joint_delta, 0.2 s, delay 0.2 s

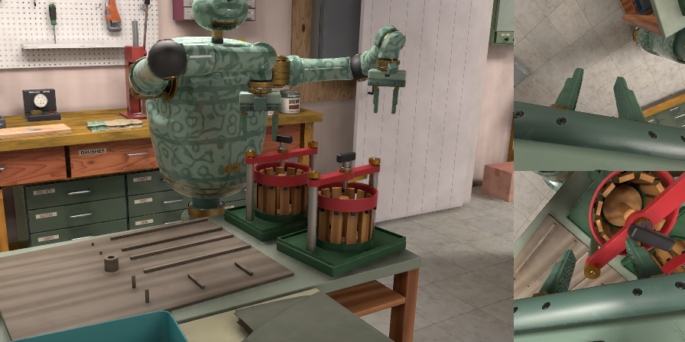R joints 113 25 -92 122 -109 105 -78, 348 -56 258, 0 0 -100, 62 79 0, 70. L joints 97 69 -68 107 153 -143 -142, 433 379 303, 0 0 -100, -84 -55 0, 43. Torso joints 320. Base. Camera 1511 -1031 570, -74 62 -26, 64 77 1

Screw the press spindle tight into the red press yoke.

R497432506469506493495499 L500500500500500500500500 B500500500
